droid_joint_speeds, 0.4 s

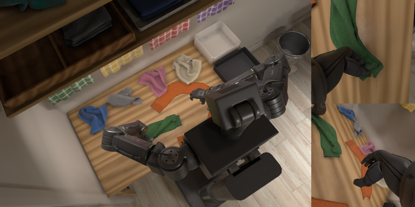R joints 44 53 -98 123 4 -51 69, 357 -117 952, 0 0 -100, 87 50 0, 50, tips 13 8 105, 18 71 105, 3 71 105, -10 71 102, -23 72 91. L joints 69 35 -139 84 71 -41 16, 321 295 830, -46 60 -65, -40 52 76, 0, tips 12 -28 105, 18 -40 105, 5 -40 105, -11 -38 102, -24 -40 92. Torso joints 935. Base. Camera -42 253 2288, 36 -11 -93, -51 -85 -10

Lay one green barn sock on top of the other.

[0.00, 0.00, 0.00, 0.00, 0.00, 0.00, 0.00, 0.38, 0.000, 0.000, 0.000, 0.000, 0.000, 0.000, 0.000, 0.000, 0.000, 0.000, 0.000, 0.000, 0.000, 0.000, 0.000, -0.06, 0.00, 0.09, -0.05, -0.01, -0.10, -0.04, 1.00, 0.000, 0.000, 0.000, 0.000, 0.000, 0.000, 0.000, 0.000, 0.000, 0.000, 0.000, 0.000, 0.000, 0.000, 0.000, 0.000, 0.000, 0.000, 0.000]
